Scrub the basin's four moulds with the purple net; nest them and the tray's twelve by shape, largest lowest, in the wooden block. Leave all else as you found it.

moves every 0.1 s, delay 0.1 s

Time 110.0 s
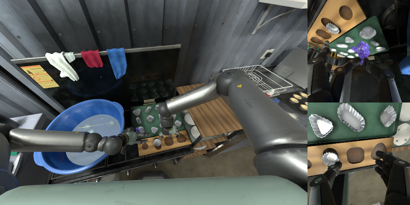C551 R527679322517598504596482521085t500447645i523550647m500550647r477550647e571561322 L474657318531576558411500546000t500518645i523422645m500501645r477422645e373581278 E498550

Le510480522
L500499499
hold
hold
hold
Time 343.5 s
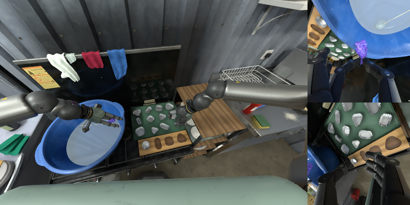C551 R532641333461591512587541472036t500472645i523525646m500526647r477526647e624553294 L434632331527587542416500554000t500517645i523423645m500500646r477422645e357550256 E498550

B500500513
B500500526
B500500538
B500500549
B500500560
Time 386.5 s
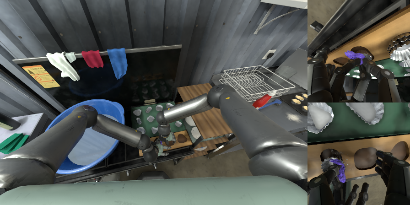C551 R523695318515599503597485520088t500445645i523550647m500551647r477550647e568576319 L509692307524587544412500547000t500517645i523423645m500500646r477422645e426594307 E498550

R476501494 L478500495e488488504
R483501495 L485499497e492492502
R498501498 L498499499
R517501502 L515499503
R526502504t500496500 L523500504
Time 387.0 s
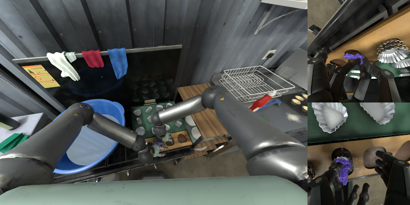C551 R518695317516599503597484520083t500450645i523550647m500551647r477550647e563577319 L505692306524587544412500547000t500517645i523423645m500500646r477422645e424591308 E498550

R519502502 L515500502
R504501499 L501500499
R486501496t500503501 L485500497
R476501494t500504501 L478499496
R483501495 L485499497
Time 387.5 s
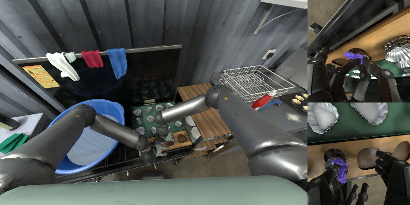C551 R518695317515599503597484520084t500449645i523550647m500551647r477550647e563577319 L505692306524587544412500547000t500517645i523423645m500500646r477422645e423592307 E498550

R498501498 L499500499e502497502
R517502501t500497500 L515500502e512505500
R527502503 L523499504e515509498
R520502502t500498500 L515499502e510507498
R504502500 L502499499e502500500
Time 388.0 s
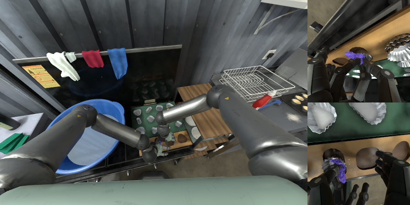C551 R523695318515599503597484520087t500446645i523550647m500551647r477550647e567576319 L510692307524587544412500547000t500517645i523423645m500500646r477422645e426593307 E498550

R486501496 L485500497
R476501494t500503501 L478500496
R482501495t500502500 L484500497
R498501498 L498499499
R517502502t500497500 L515499502
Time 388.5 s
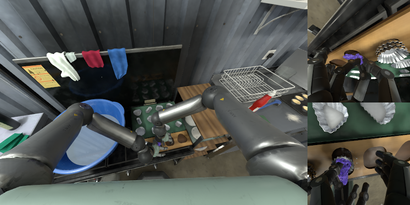C551 R518695317516599503597484520082t500451645i523550647m500551647r477550647e563577319 L504692306524587544412500547000t500517645i523423645m500500646r477422645e424591308 E498550

R526502504 L523499503
R520501502t500498500 L516500502
R505501499 L502500500
R486501496 L485500496e492492503
R476501494t500503501 L478499495e488488504
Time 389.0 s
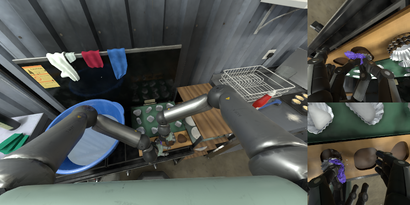C551 R521695317515599503597484520086t500446645i523550647m500551647r477550647e566577319 L507693307524587544412500547000t500517645i523423645m500500646r477422645e425593307 E498550

R482501495t500502501 L485499497
R498501498 L498500499
R517502502t500497500 L515500502
R526502504 L523499504
R520502502t500498500 L515499502
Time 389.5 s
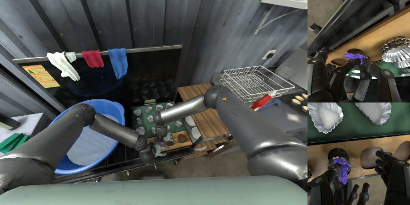C551 R522695318515599503597484520086t500447645i523550647m500551647r477550647e568576319 L509692307524587544412500547000t500517645i523423645m500500646r477422645e426594307 E498550

R505501499 L502499500
R486501496t500502500 L485500497
R476501494t500503500 L478500495
R482501495 L485499496
R498501498t500499500 L498499499e502496502
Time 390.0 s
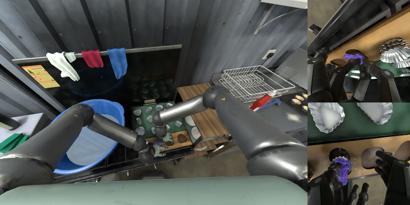C551 R518695317516599503597484520083t500450645i523550647m500551647r477550647e564577319 L504692306524587544412500547000t500517645i523423645m500500646r477422645e423592307 E498550

R516501502 L515500502
R526502504t500496501 L523500504
R519501502 L515500502
R504501499 L501499500
R486502496 L485499497
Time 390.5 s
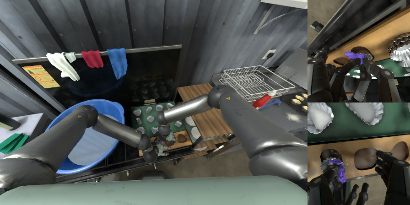C551 R523695318515599503597485520089t500444645i523550647m500551647r477550647e568576319 L509693307524587544412500547000t500517645i523423645m500500646r477422645e426594307 E498550

R476502494t500504500 L478499495
R482502495 L485500496
R498501498 L499500499
R517501502t500497500 L515500502
R527502503t500497500 L522499504e516508499
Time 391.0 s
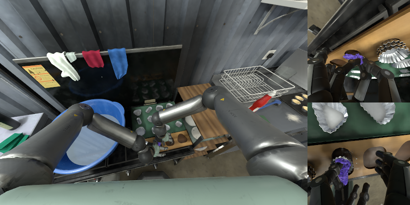C551 R518695317516599503597484520083t500449645i523550647m500551647r477550647e564578319 L505692306524586544412500547000t500517645i523423645m500500646r477422645e424592307 E498550

R520501502 L515499502
R505501499 L502499500
R485502496 L485500497
R476501494t500503501 L478500495
R482501495 L484499496
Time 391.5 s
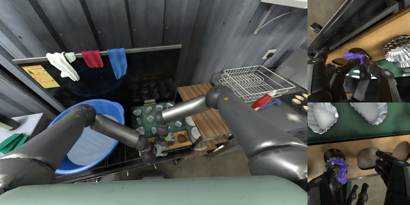C551 R519695317515599503597484520085t500448645i523550647m500551647r477550647e566577319 L506692307524587544412500547000t500517645i523423645m500500646r477422645e425593307 E498550

hold
hold
Rt500497500
Rt500497500
Rt500497500 L500500500
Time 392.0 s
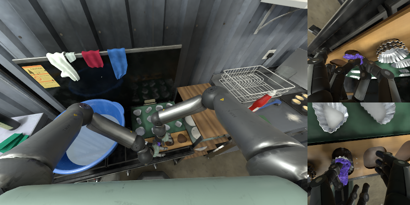C551 R517695317516599503597484520083t500449645i523550647m500551647r477550647e562578319 L504692306524587544412500547000t500517645i523423645m500500646r477422645e422591308 E498550

hold
R502502499t500497500 L502500500
R514502501t500496500 L512499502
R525501504 L521499504
R522502503 L518500503t500484494m500522487e513506499
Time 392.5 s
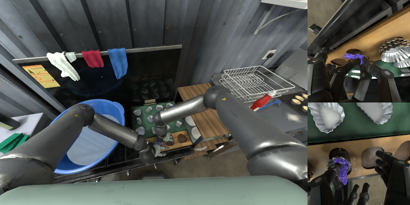C551 R521694317515599503597484520086t500446645i523550647m500551647r477550647e565578319 L507692307524587544412500548000t500517645i523423645m500500646r477422645e424592307 E498550

R508502500 L506500500t500486494m500520488e506500501
R490502496t500503500 L489500497e494494502
R476501493t500504500 L477499495e485490502
R480501494 L482499497e489491502
R494501497t500501500 L495499499
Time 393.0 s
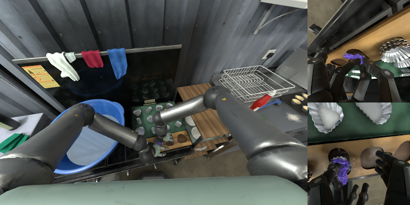C551 R517695317515599503597484520084t500449645i523550647m500551647r477550647e564578319 L504692306524587544412500547000t500517645i523423645m500500646r477422645e424592307 E498550

R513501501t500498500 L512500501
R526501504 L523500503
R521501503 L517499503
R507501500 L505499500
R489501496 L488500497
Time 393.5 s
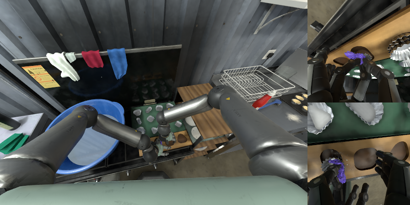C551 R523695318515599503597484520088t500445644i523550647m500551647r477550647e568577319 L509692307524587544412500547000t500517645i523423645m500500646r477422645e426594307 E498550

R476501494t500503501 L478500495
R480501494t500502501 L482499496
R494501497 L495499498
R514501501 L512500502e510503501
R526501504t500497501e515494501 L523500504e517508500
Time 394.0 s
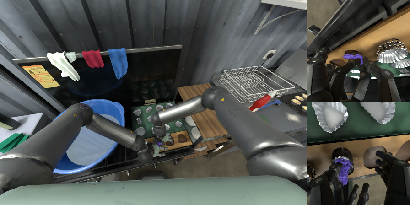C551 R518695317516599503597484520083t500450645i523550647m500551647r477550647e564578319 L505692306524587544412500547000t500517645i523423645m500500646r477422645e423592307 E498550

R522502503 L518500503
R508502500 L505499500
R489502497t500502500 L488499497
R476502494t500504500 L478499495
R480501495 L482499497
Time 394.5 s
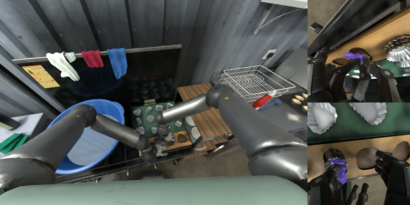C551 R519694317515599503597484520084t500449645i523550647m500551647r477550647e564577319 L505692306524587544412500547000t500517645i523423645m500500646r477422645e423592307 E498550

R495501497 L495500499
R514502501t500497500 L512500501
R526502503 L523499503e516509498
R522501503t500498500 L518500503e513506499
R509501500 L505500501e504501500
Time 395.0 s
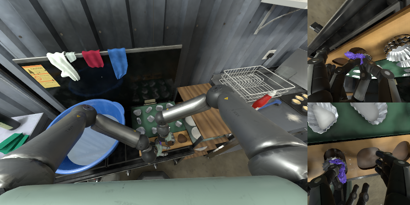C551 R523695318515599503597485520088t500445645i523550647m500551647r477550647e568576319 L510692307524587544412500547000t500517645i523423645m500500646r477422645e427594307 E498550

R489502497t500502500 L488499497e492494502
R476501494t500503500 L478499495
R480501495t500502501 L482500496
R494501497 L495500498
R514501501 L512499502
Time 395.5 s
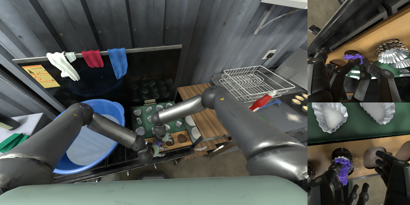C551 R517694317516599503597484520082t500450645i523550647m500551647r477550647e563577319 L504692306524587544412500547000t500517645i523423645m500500646r477422645e424591308 E498550

R527502504t500497500 L523499504
R522502503 L518500503
R508502500 L505500500
R489501496 L488499497
R477501494 L478499495e487488504
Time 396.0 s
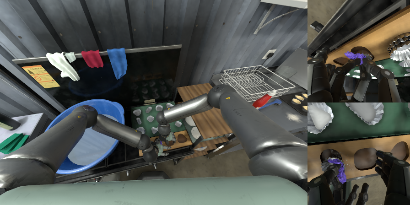C551 R521695317515599503597485520086t500447645i523550647m500551647r477550647e566576319 L508692307524587544412500547000t500517645i523423645m500500646r477422645e424594307 E498550

R480501495t500502500 L483500496
R494501497 L495500499
R513501501t500497500 L512499502
R526501504t500496500 L523499504
R522501503 L517500502
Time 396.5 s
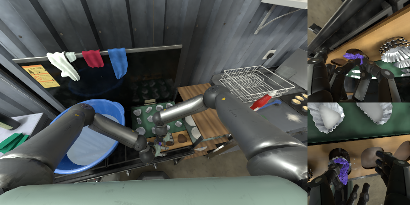C551 R521694317516599503597484520084t500449645i523550647m500551647r477550647e565577319 L507692307524587544412500548000t500517645i523423645m500500646r477422645e425592307 E498550

R508501500 L505500500
R489501496 L488499497
R476501494t500503501 L478499495
R480501495 L482499496
R494501497 L495500499e499495502
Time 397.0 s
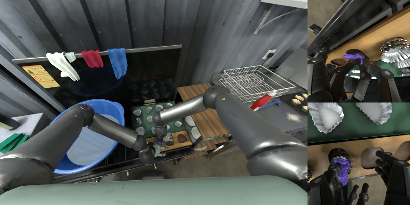C551 R518694317516599503597484520083t500450645i523550647m500551647r477550647e564577319 L504692306524587544412500547000t500517645i523423645m500500646r477422645e423592307 E498550

R513501501 L512500501e510503500
R526502503 L523500504e516509499
R522502503t500498501 L518500503
R508501500t500500501 L505499500
R489502497t500502501 L488499497
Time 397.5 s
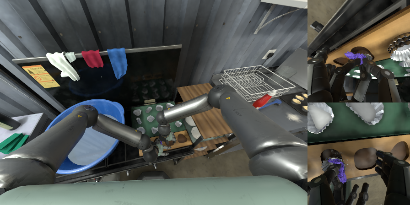C551 R523694318515599503597485520088t500444645i523550647m500551647r477550647e568576319 L510692307524587544412500547000t500517645i523423645m500500646r477422645e426594307 E498550

R476502494t500503500 L478499495
R481502494 L483499497
R495502497 L495500499
R514502501 L512500501
R526502504 L523500503
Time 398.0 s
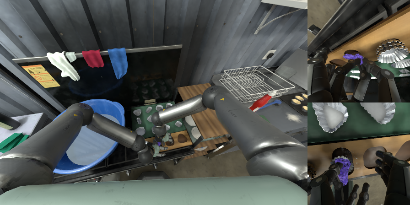C551 R519694317515599503597484520084t500448645i523550647m500551647r477550647e565577319 L506692307524587544412500547000t500517645i523423645m500500646r477422645e424592307 E498550

R522501503 L518500503e513506499
Rt500501500 L507499501
hold
Rt500504500
Rt500504500
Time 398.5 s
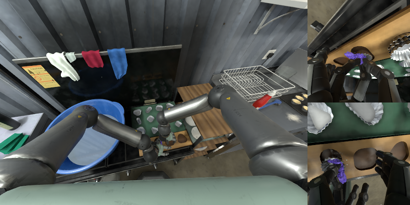C551 R524695318515599503597484520088t500445645i523550647m500551647r477550647e569576319 L510692307524587544412500547000t500517645i523423645m500500646r477422645e427594307 E498550

hold
R503501499t500504501
R501501499t500505501 L499500499
R490501497 L489500497
R478501494t500506501 L479499495
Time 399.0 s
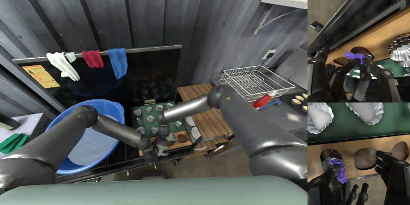C551 R523695318515599503597484520086t500447645i523550647m500551647r477550647e568576319 L509692307524587544412500547000t500517645i523423645m500500646r477422645e427594307 E498550

R480501494 L482499496
R492501497 L493499498
R511501501t500497500 L510500501
R525502504t500495500 L523500504e516509499
R522501503t500495500 L519500503e514507499
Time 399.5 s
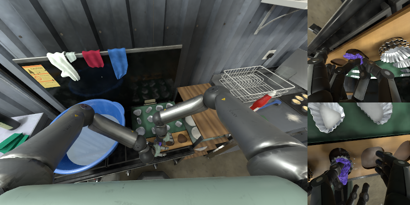C551 R520695317516599503597484520081t500451645i523550647m500551647r477550647e565577319 L507692307524587544412501547000t500517645i523423645m500500646r477422645e424592307 E498550

R510501500t500497500 L507499501e505502500
R491502497 L489499498e493495501
R477501494t500502500 L477499495e486489502
R479501494 L482499496
R492501497 L494500498
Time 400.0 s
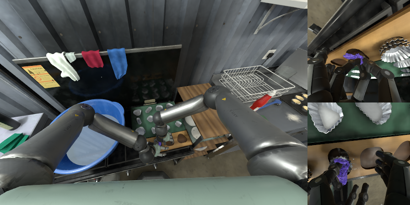C551 R518695317516599503597484520083t500450645i523550647m500551647r477550647e565577319 L504692306524587544412500547000t500517645i523423645m500500646r477422645e424592307 E498550

R512501501 L511500501
R526501504t500496500 L522499504
R523501503 L518500503
R509501500
R490501496 L490499497
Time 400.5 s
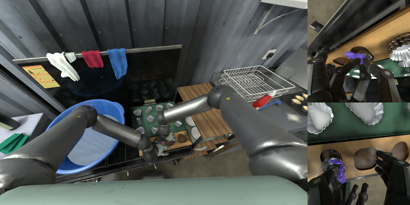C551 R523695318515599503597484520089t500444644i523550647m500551647r477550647e568577319 L509693307524587544412500547000t500517645i523423645m500500646r477422645e426594307 E498550

R476501494t500503501 L478499495
R479501494t500502501 L481499496
R493501497t500501501 L494500498
R512502501 L511500501e509503501
R526502504t500498500 L523500504e517508499
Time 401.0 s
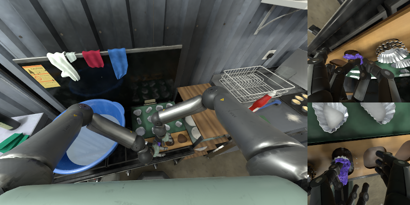C551 R518695317516599503597484520083t500450645i523550647m500551647r477550647e564578319 L505693306524587544412500547000t500517645i523423645m500500646r477422645e423592307 E498550

R523502503t500498500 L518499503
R510502500 L506499500
R490501496 L489500497
R477501494t500503501 L478500495
R479501494 L482499496
